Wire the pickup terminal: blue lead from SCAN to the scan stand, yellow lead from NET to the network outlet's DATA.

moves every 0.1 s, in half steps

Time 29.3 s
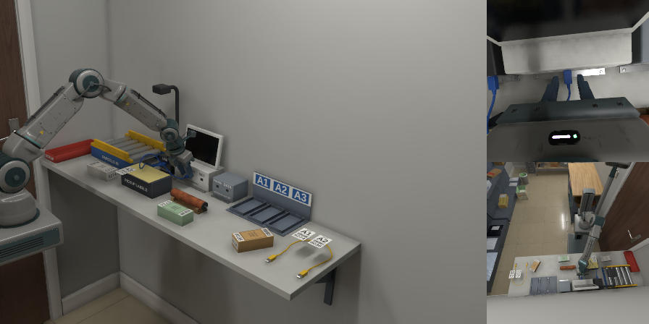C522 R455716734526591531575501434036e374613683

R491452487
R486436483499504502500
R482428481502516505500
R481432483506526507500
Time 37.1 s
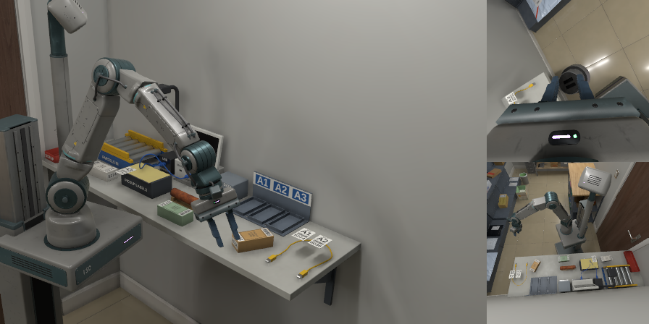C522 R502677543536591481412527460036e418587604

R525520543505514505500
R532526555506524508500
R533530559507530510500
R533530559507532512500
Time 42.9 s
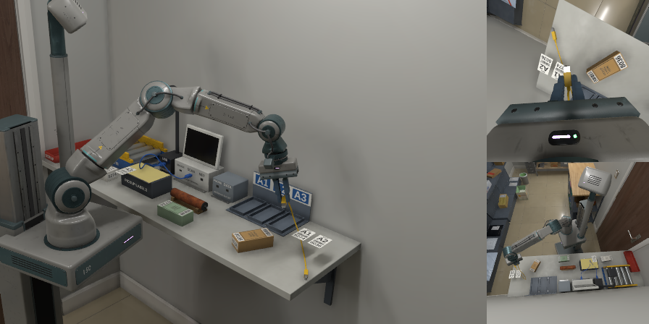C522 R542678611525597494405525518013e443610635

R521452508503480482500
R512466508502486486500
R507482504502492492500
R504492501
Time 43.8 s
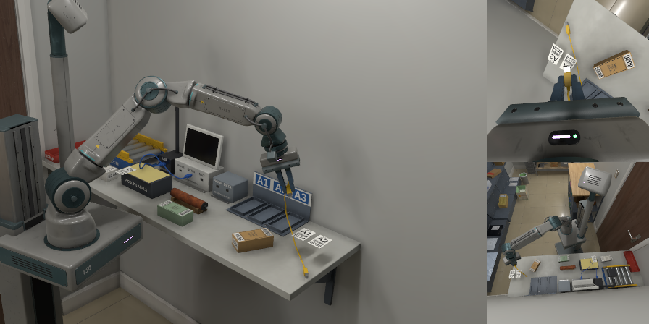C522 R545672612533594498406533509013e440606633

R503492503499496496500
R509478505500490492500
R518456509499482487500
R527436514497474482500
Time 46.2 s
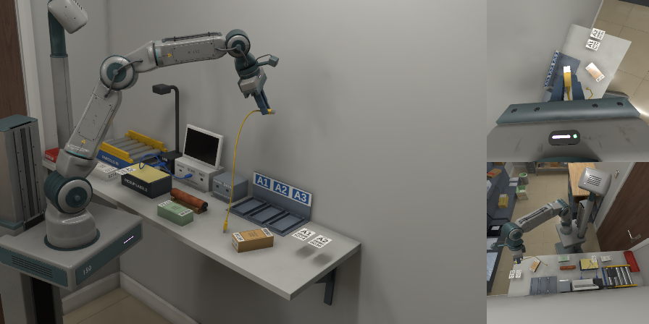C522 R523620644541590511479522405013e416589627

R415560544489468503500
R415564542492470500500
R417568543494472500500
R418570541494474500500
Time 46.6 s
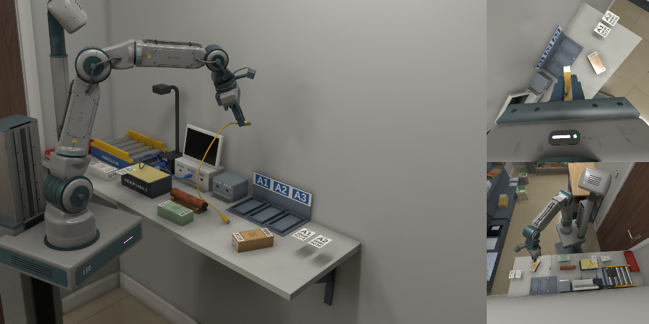C522 R505634653538591514500516401013e399582620

R421572542496474501500
R423572545496474501500
R424572547496474501500
R426574549496474501500
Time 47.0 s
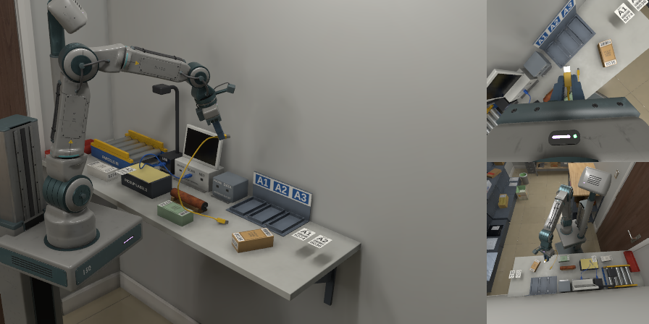C522 R489650663535592518519512403013e391580613

R427574552498474501500
R428572554498474499500
R432574557498474499500
R437574561498474499500
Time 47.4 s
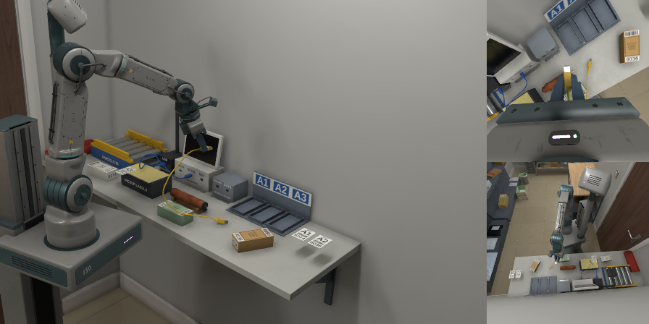C522 R474666674531592523538510408013e389579612

R440576564498474499500
R446578566498472499500
R452580567498472499500
R457582569496472499500e518514568
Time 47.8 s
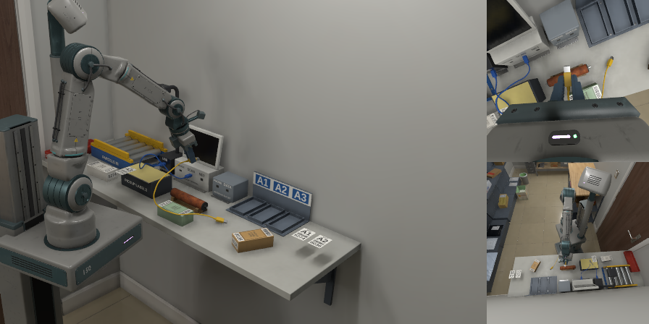C522 R463683689527592527555508417013e391581621

R465582571494472498500e522520577
R471584573493470496500e527528580
R484586570493472496500e535536583
R495588569493476496500
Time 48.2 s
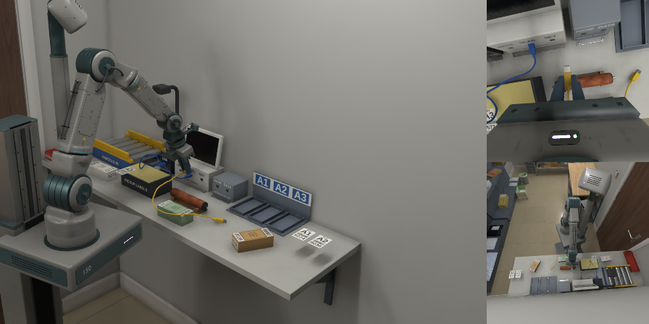C522 R458701704524593527572502430013e397587638

R504586566495486496500
R510582559499494498500
R511560543
R509538526
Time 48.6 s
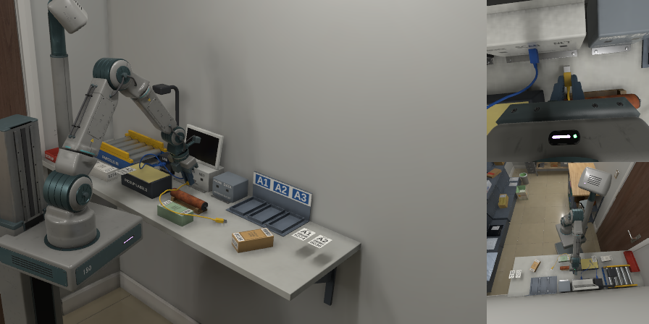C522 R460717715524594526575500434013e404597654

R505516512
R501504504500498500500
hold
R499498498500500500500
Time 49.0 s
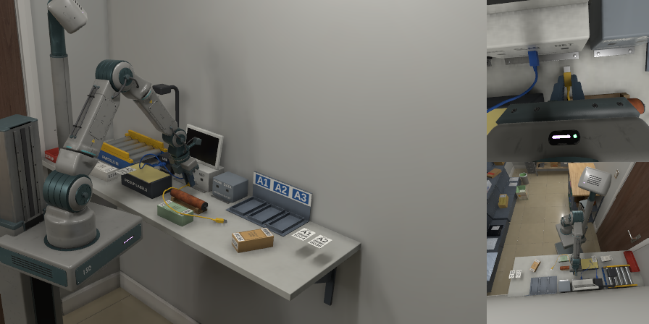C522 R460718716523593527575500434013e406598656

hold
R500500500
R502500501
R507500510
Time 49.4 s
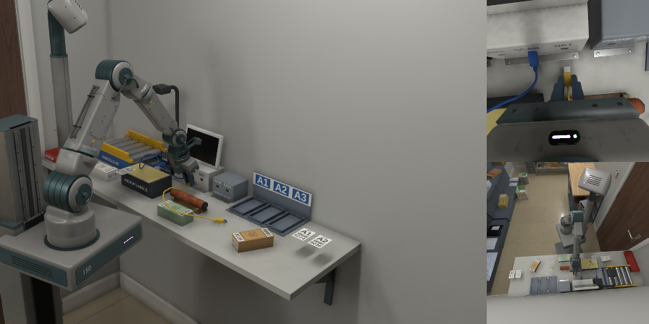C522 R460718716524593527575500434013e406598656

R515498519
R520496524500498500500
R521496523
R514500516
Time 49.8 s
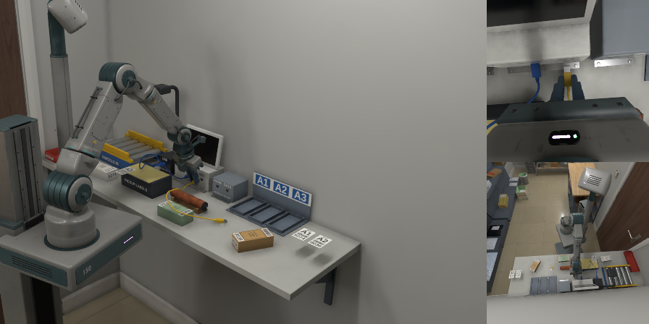C522 R464717721523594527576500435013e408601658

R509504511
R506506508501500498500
R508504509
R509500511502500499500
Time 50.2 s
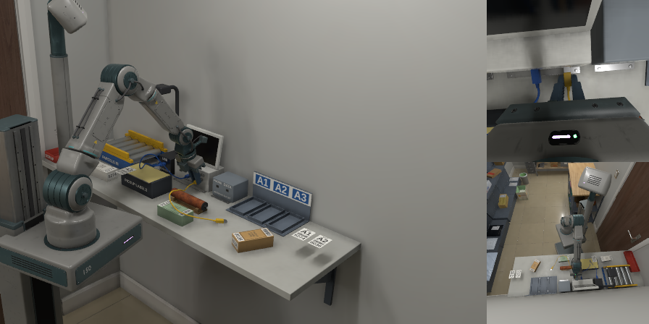C522 R466718723524593527576499435013e409602660

R511498512
R513498514502500499500
R516498517503500497500
R521498523
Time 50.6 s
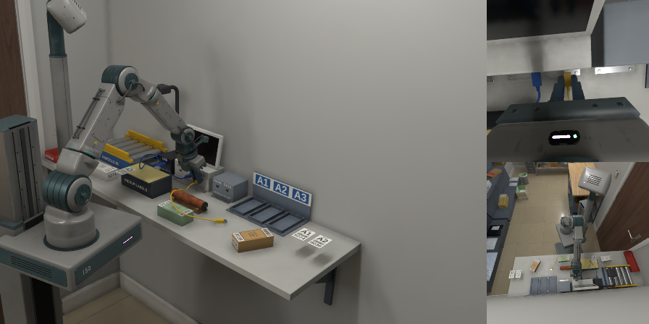C522 R467718724523594526576500435013e410604660

R522498525505500495500
R520498524508500494500
R517498520
R509498511505500495500
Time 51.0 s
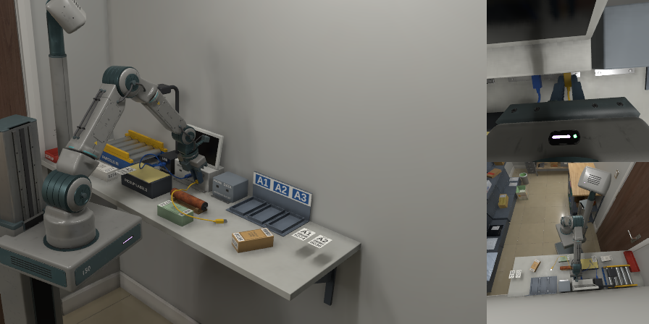C522 R467718725523594527576500435013e410604661

R501498502502500499500
R498498499
R497498497
hold
hold
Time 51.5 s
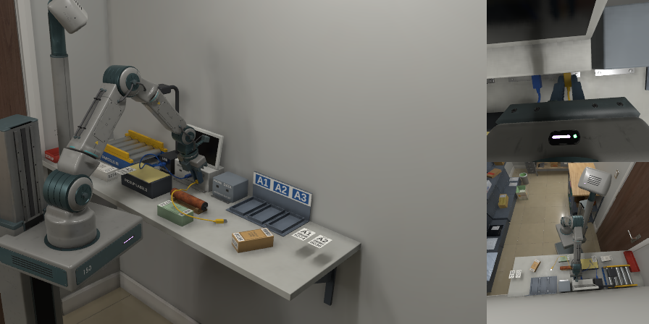C522 R467718725523593527576500435013e410603660

R503498505503500497500
R509498511505500495500
R515498519
R520498524506500493500
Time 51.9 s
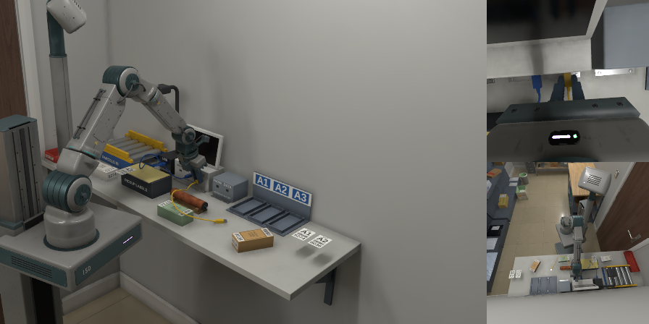C522 R467718725523594527576500435013e410604661

R522498525509500492500
R521498523
R511498512505500495500
R501498502502500499500
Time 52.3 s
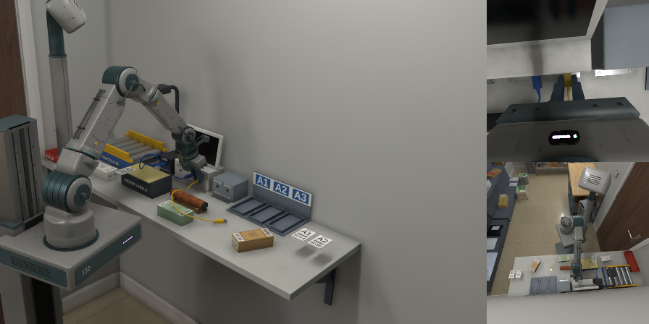C522 R467718725524593527576500435013e410604661

R499498498
R497498497
hold
R497498495500500500500
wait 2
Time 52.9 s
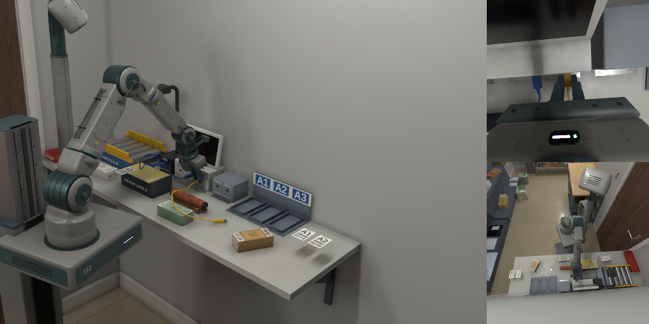C522 R467718725524593527576500435013e410603660

R497500495500500500523
hold
R497498497
hold
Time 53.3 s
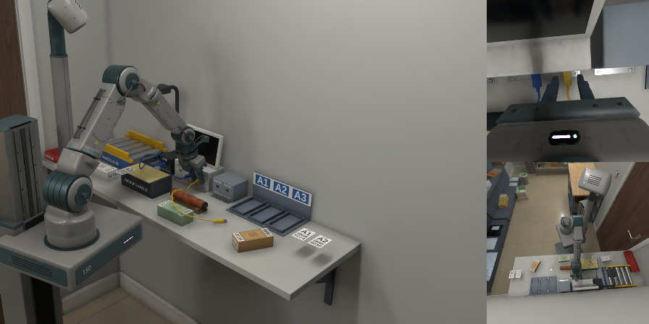C522 R467718724524593527576500435036e410603660

R498498499
R499488498
R496474493
R495454480
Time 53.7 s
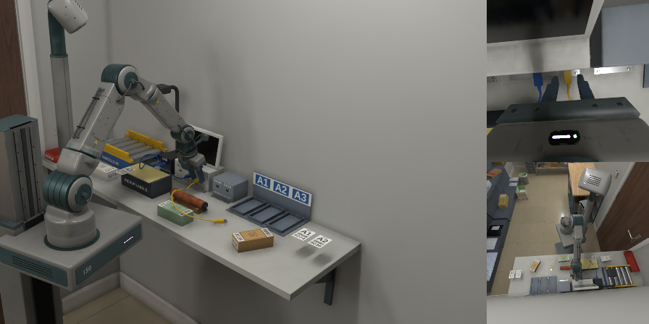C522 R466716724524593527576500435036e409602659

R495440465500504500500
R503440445498514501500
R510450430497526503500e464466465
R516464423496534505500
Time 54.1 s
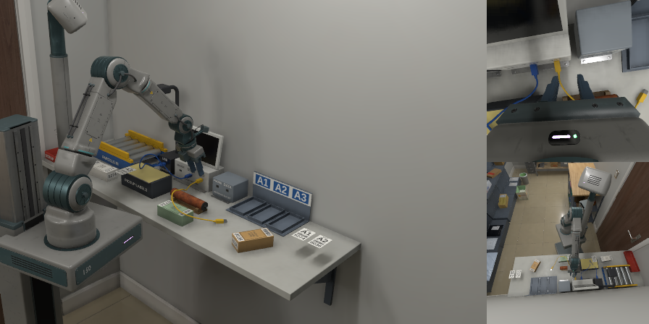C522 R467704713525594524569500427036e403594650

R521474425497536503500
R528484425497536503500
R530492425498536501500
R534496426498538501500
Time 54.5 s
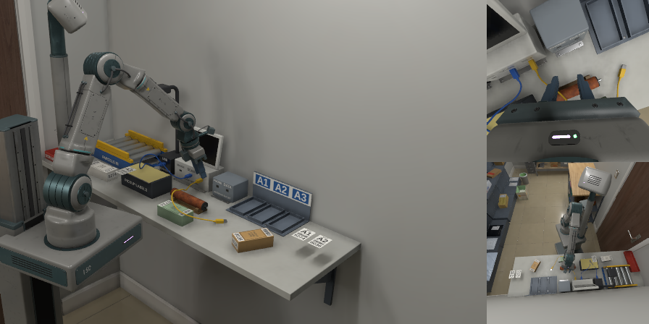C522 R472700697528595515547500412036e399591646

R534498426498536501500
R534500426498536499500
R534500426499536498500
R535500429499536498500
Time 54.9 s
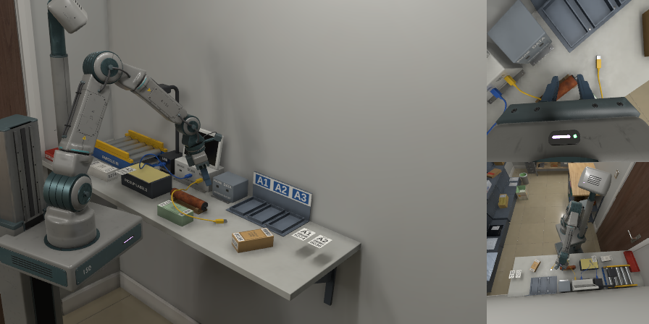C522 R479700681532595506522499402036e399590645

R535500427499538496500
R536500425499538496500
R535502427499536496500e502508515
R539508430500536494500
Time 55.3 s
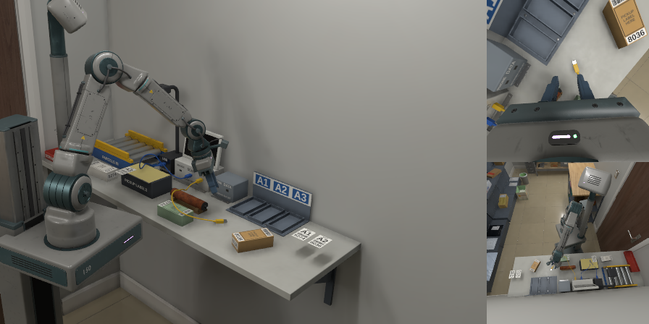C522 R486699668534594498498499400036e400591646

R540514432500536492500
R543522435500532492500
R546528442500528494500
R539526457499518496500
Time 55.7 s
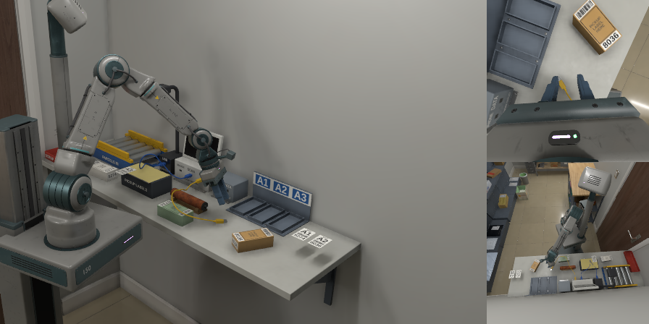C522 R496704652538592488471500404036e405595651

R526520474501508498500
R512510487
hold
hold
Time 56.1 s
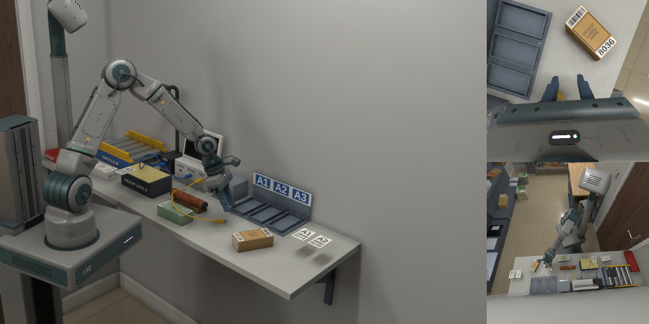C522 R500707648538592487467500405036e410597651

hold
R495506505500496500500
R490514512499490502500
R486520519499480504500
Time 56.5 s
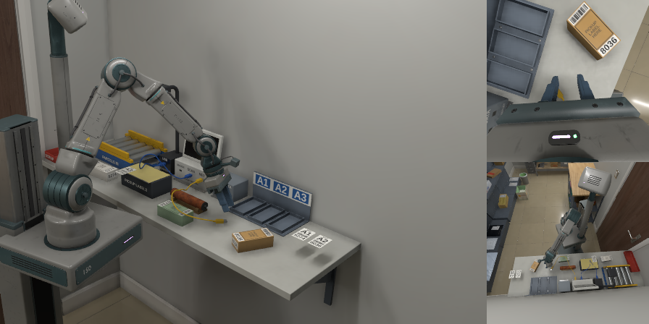C522 R499708650538592488471500404036e410597651

R483524522500470506500
R481526524500464508500
R480528526500462506500
R480528527501462504500
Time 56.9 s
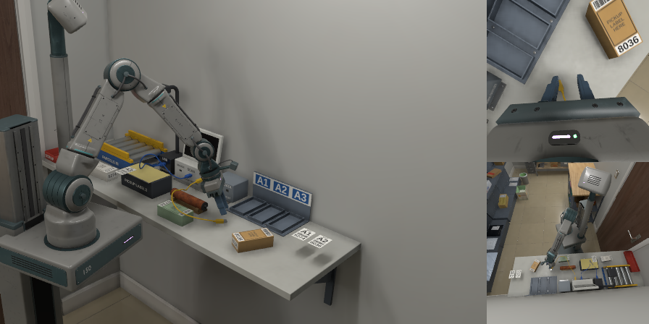C522 R495714655535594497495499400036e414596646

R480530526501462504500
R481532524501464504500
R484534520503470503500
R490538514501484502500
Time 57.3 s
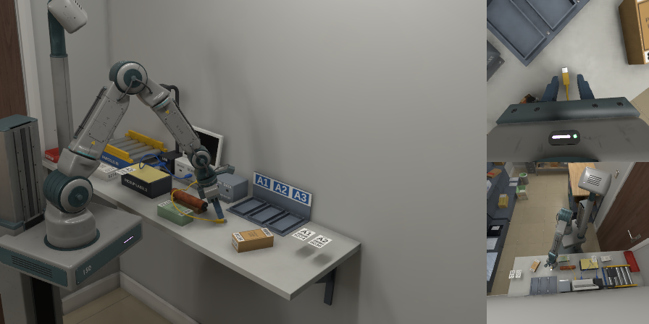C522 R491721660532594506520500402036e420596640

R496538505
R499532504
R500522500
R499510498
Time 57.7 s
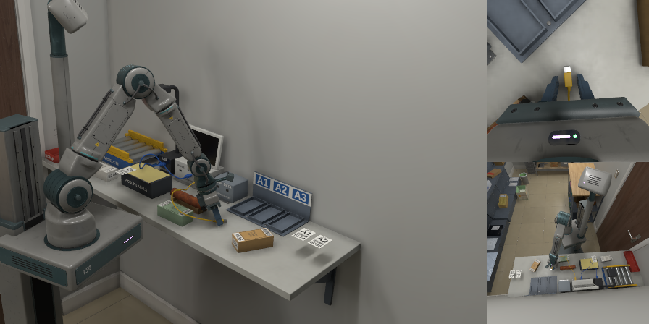C522 R491728661531595507522500403036e424599642

hold
R498502499500498500464
hold
R500502500500500500500
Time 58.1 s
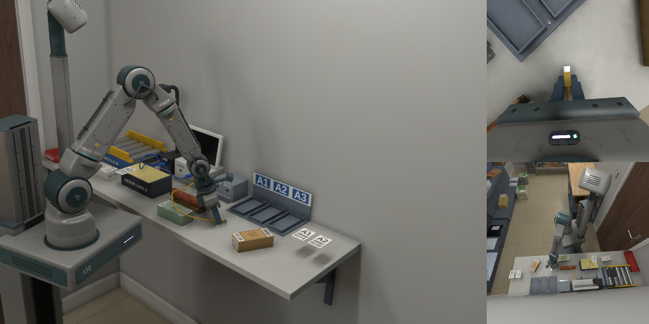C522 R490728661532595507523500403013e425599641

hold
R500496500
R500482500
R500456500500498500500
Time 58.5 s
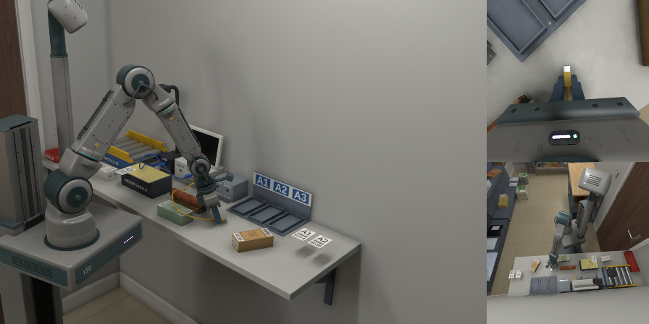C522 R490726661531595507523500403013e424598641

R499428502498492499500
R495410509499482498500
R494398515500472494500
R490398528502466492500
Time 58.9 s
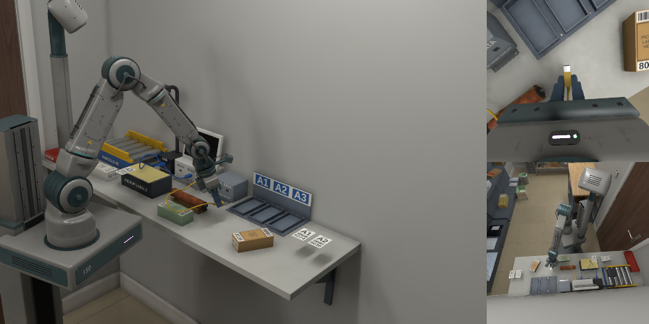C522 R490708663533594511535499406013e413590634

R485406546506464493500
R480436569506466493500
R479480590505466497500
R483524597502464499500
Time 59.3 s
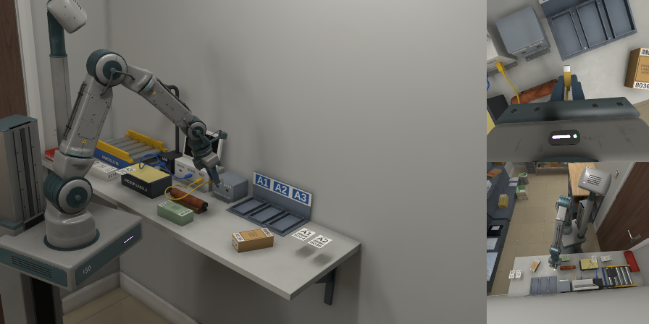C522 R486695676532592522557500418013e408586628

R494560586502464499500
R502578567501470498500
R507588550500480500500
R508576538500488500500
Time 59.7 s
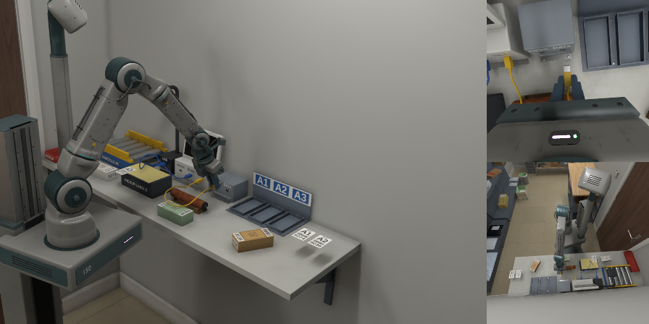C522 R485710692527592529574500432013e420594636

R509554521
R505528510
R501512502
hold
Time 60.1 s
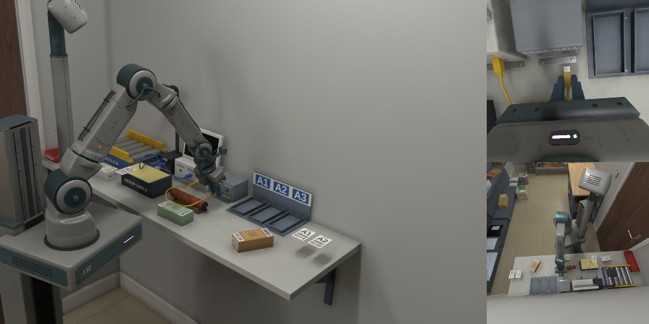C522 R487718695526592530575500434013e426599639

hold
hold
hold
R507498506
R513498512
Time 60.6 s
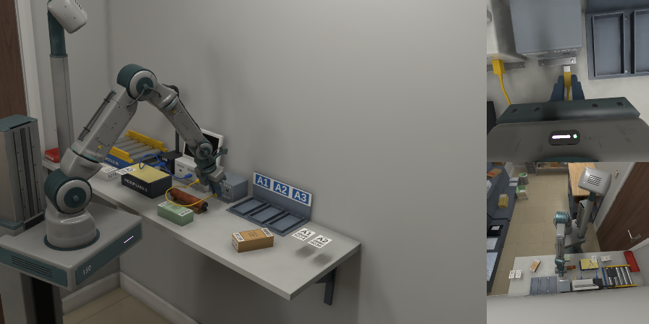C522 R488718696526592530575500434013e426599640

R516498515
R516498515e503508511
R513500512e503508511
R507504510e504508509
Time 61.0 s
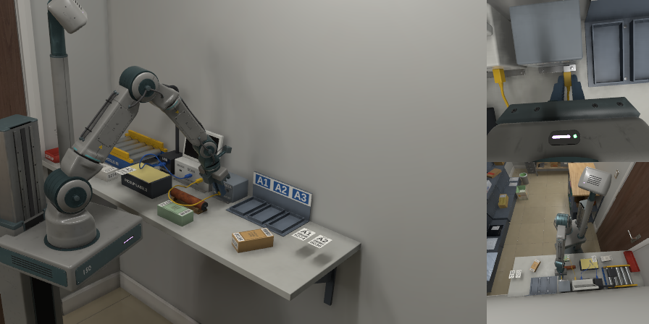C522 R490718698526592529575500434013e427601642

R506504508e505506505
R506504508502498499500e507506506
R510502509e507506506
R513498512502500499500e505506505
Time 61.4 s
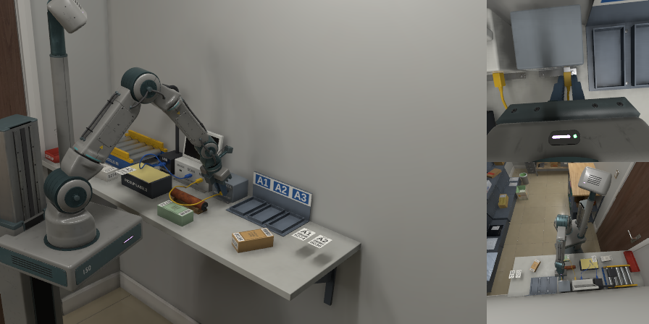C522 R492718700527591531576500435013e428602643

R514498516e507508506
R516498517503500497500
R519498520
R519498522
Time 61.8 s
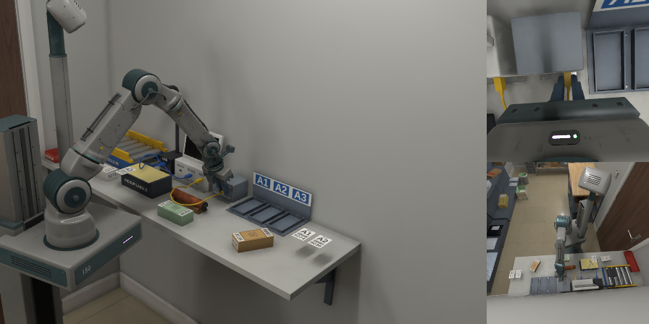C522 R493718702526592530576500435013e429603644

R521498523506500493500
R519498520
R511498512504500495500
R501498502501500498500
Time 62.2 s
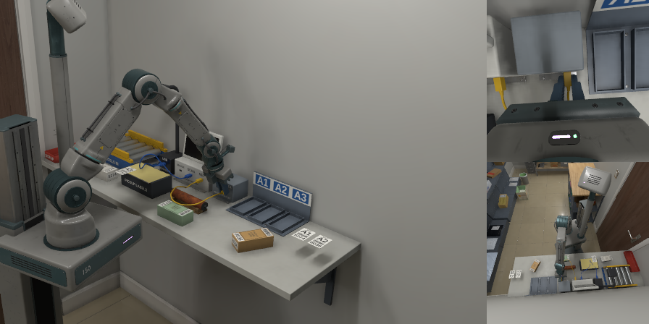C522 R493718702526592530576500434013e429603645

R498498499500500500500
R497500497
hold
R497500497
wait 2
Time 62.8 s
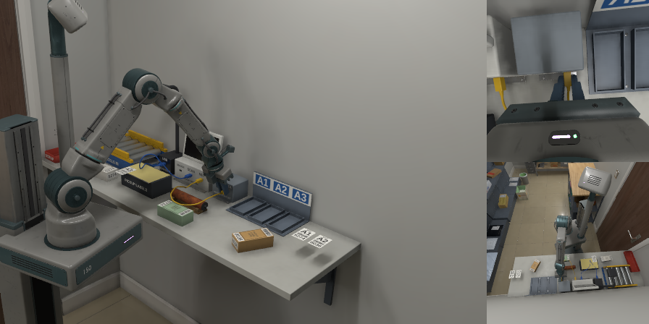C522 R493718702526592530576500434013e429603644

R497498497500500500521
hold
hold
hold
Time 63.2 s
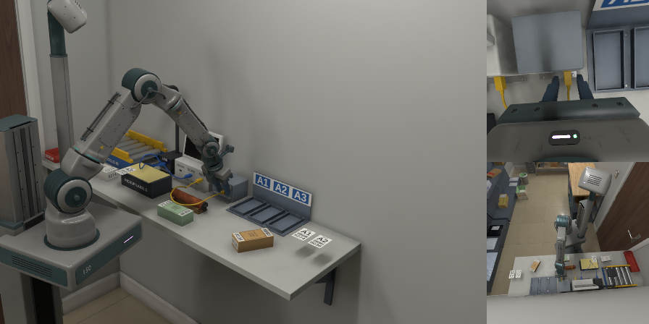C522 R493718701527592530575500434034e428603644

R499494498
R495482495
R489464488
R483444480
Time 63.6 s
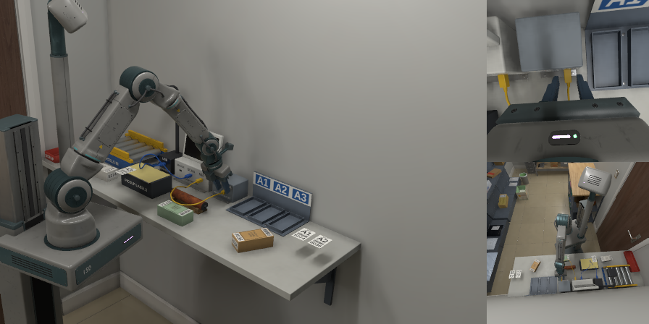C522 R492714700526592530575500434034e426600642

R475428470498500499540
R465420457496500499540
R453422445495500496540
R448428435495502496537
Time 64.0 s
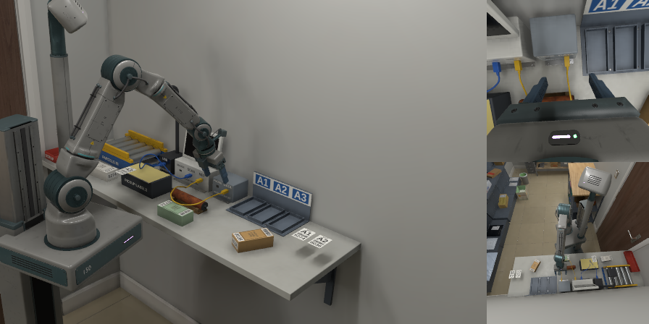C522 R485698692528592528575497434083e413590633

R446436435495502496500
R447440437492502498500
R457450448
R469466464496500499500
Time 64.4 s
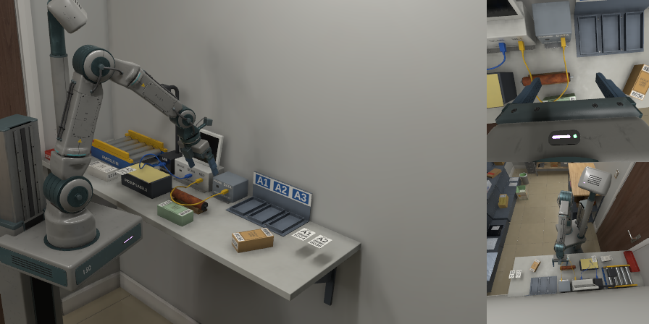C522 R475687680530592525575493434110e398582621

R485482479
R494494492
hold
R500500500
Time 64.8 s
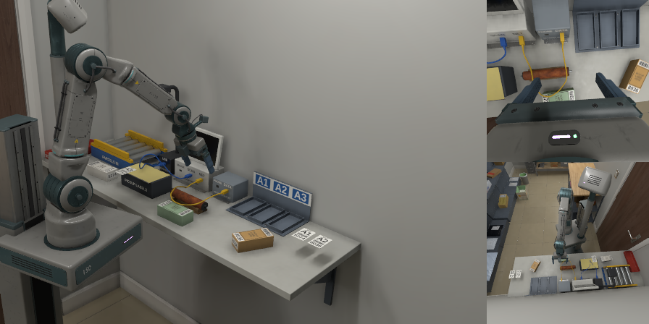C522 R472683676531592524575492434110e395581618

hold
hold
hold
hold
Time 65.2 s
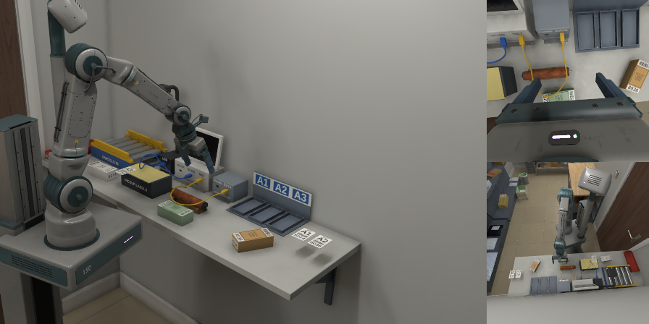C522 R472683676530592524575492434110e395581618

hold
hold
hold
hold
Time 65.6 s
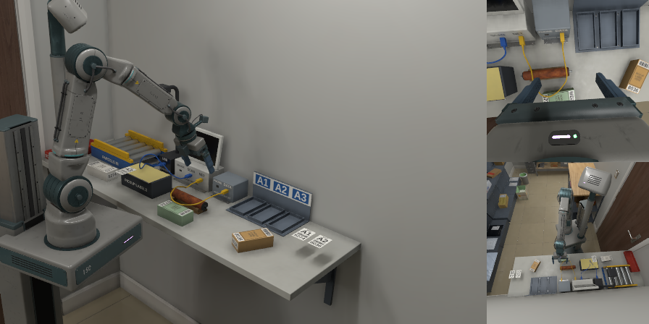C522 R472683676530592524575492434110e395581618

done
